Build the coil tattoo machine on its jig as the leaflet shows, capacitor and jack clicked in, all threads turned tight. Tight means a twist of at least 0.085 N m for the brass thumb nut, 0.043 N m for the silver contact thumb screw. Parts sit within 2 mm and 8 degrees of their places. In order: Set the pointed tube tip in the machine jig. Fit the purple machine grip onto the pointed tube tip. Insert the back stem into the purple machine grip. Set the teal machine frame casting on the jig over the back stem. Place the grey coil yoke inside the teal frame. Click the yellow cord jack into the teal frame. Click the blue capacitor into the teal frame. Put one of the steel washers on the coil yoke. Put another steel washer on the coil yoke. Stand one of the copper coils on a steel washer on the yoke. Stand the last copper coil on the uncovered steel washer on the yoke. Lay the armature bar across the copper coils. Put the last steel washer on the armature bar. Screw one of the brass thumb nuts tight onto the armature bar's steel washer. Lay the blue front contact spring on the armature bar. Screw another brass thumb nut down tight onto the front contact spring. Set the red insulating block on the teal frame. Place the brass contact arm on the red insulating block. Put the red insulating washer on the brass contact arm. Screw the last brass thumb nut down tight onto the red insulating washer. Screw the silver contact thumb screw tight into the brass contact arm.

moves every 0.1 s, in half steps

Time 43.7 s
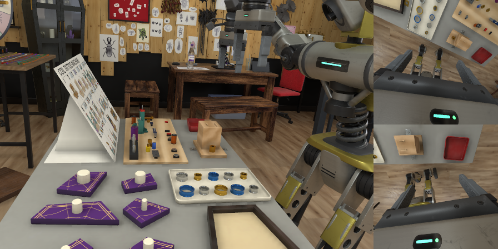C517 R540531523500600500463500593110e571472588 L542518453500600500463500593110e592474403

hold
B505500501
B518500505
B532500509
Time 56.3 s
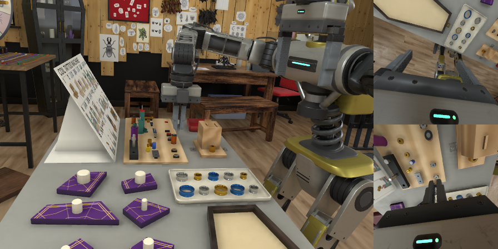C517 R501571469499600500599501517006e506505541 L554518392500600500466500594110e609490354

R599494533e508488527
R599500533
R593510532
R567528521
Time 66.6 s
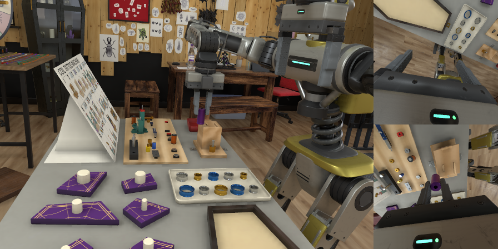C517 R519562480500600500599500517024e510501552 L554518392500600500466500594110e609489354

R562526479
R527554490e491516475
R506550497
R500532500
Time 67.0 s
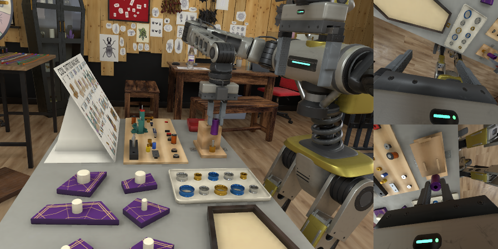C517 R527570478500600500599500517024e508503546 L554518392500600500466500594110e609489354

R500518500500500500500
R500510500
hold
hold
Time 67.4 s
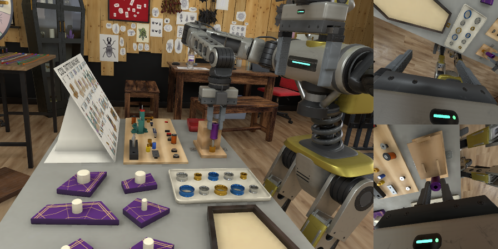C517 R527572478500600500599500517024e507504546 L554518392500600500466500594110e609489354

hold
R500502500
R498506500
R500510500
R500512500
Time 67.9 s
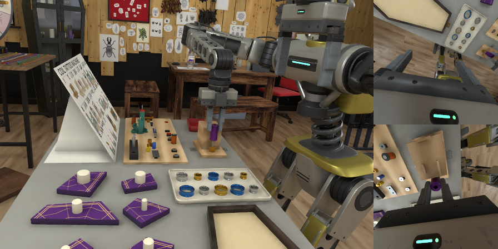C517 R527574478500600500599500517024e507505546 L554518392500600500466500594110e609489354

R500512500
R500512500
R500510500
R500510500
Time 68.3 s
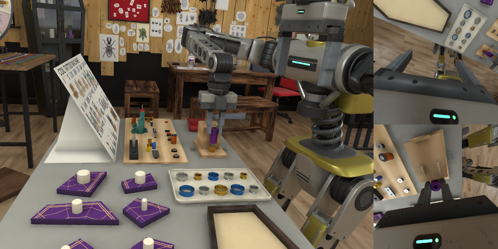C517 R527576478500600500599500517024e507506545 L554518392500600500466500594110e609489354

R500512500
R500512500
R500510500
R500510500
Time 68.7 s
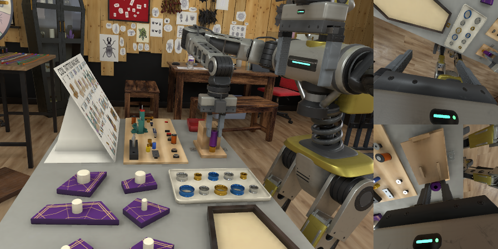C517 R527579478500600500599500517024e507508545 L554518392500600500466500594110e609489354

hold
hold
R500502500500500500510
R500502500500500500505
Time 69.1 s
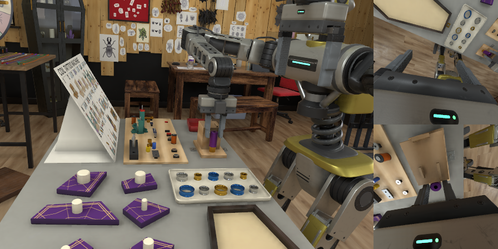C517 R527579478500600500599500517034e506508545 L554518392500600500466500594110e609489354

hold
hold
hold
hold
R500478500
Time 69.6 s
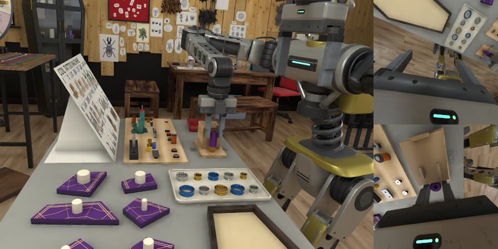C517 R527579478500600500599500517029e506508545 L554518392500600500466500594110e609489354

R496456501
R480438499
R459434494
R428458488
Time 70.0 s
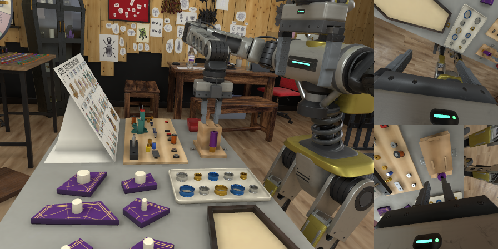C517 R521566477500600500599500517029e508503547 L554518392500600500466500594110e609489354

R403490485500500500488e500498498
R391508487e496506488
R389510485e493510481
R389512485
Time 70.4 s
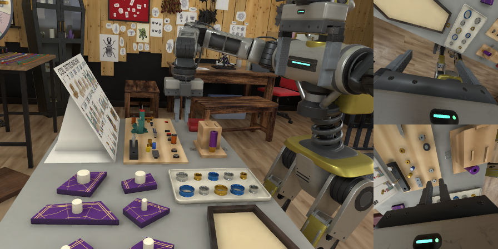C517 R497567473501600500599499517017e507504545 L554518392500600500466500594110e609490354

R389514485
R389514485
R393514483
R405512485
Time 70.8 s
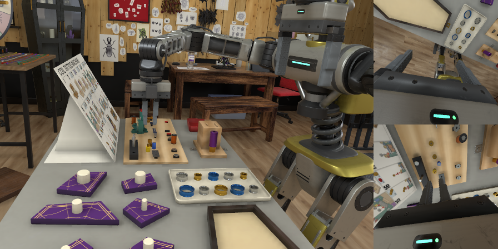C517 R474570470501600500599499517017e505507536 L554518392500600500466500594110e609490354

R424512488
R453514492
R477518495
R492516497
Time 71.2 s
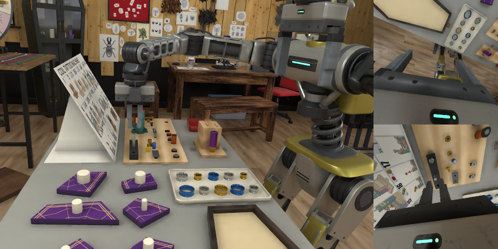C517 R465573469501600500599499517017e504510529 L554518392500600500466500594110e609490354

R498510498
hold
R500502500
hold
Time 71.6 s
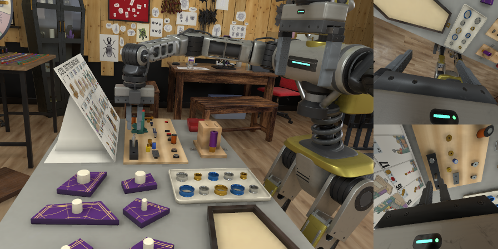C517 R465574469500600500599500517017e504511529 L554518392500600500466500594110e609490354

hold
R500512500
R502524500
R502528500
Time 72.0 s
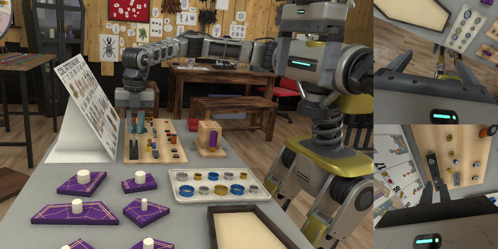C517 R465577469500600500599500517017e504512529 L554518392500600500466500594110e609490354

R500524498
R500522498
R500520500
hold
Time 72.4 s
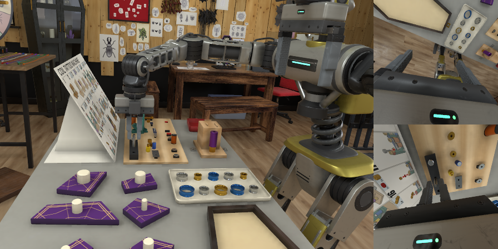C517 R465582468500600500599500517017e504515528 L554518392500600500466500594110e609490354

hold
R500500500500500500483
hold
hold
